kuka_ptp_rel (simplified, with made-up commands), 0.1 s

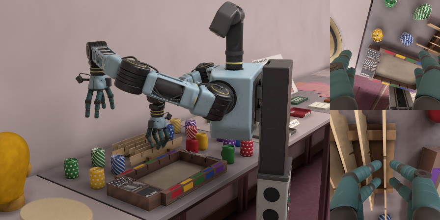R joints 82 52 -98 114 -100 79 85, 421 -181 877, 0 0 -100, -93 37 0, 13, tips 19 -13 131, 19 15 131, -19 15 131, -19 -15 131. L joints 115 32 -99 80 -70 97 -42, 521 156 1116, 0 0 -100, 0 -100 0, 112, tips 19 66 131, 19 -66 131, -19 -66 131, -19 66 131. Torso joints 702. Base. Camera -239 1597 1536, 32 -91 -25, -94 -33 -2

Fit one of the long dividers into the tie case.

R: PTP_REL {A1 -0.10, A2 -0.05, A3 -0.03, A4 -0.06, A5 -0.10, A6 -0.06, A7 0.02}
R: GRIP(4.1)
R: SET_thumb({thumb_x 0.0, thumb_y 1.6, thumb_z 0.1})
R: SET_index({index_x 0.0, index_y -1.3, index_z 0.0})
R: SET_middle({middle_x 0.0, middle_y -1.3, middle_z 0.0})
R: SET_ring({ring_x 0.0, ring_y 1.3, ring_z 0.0})
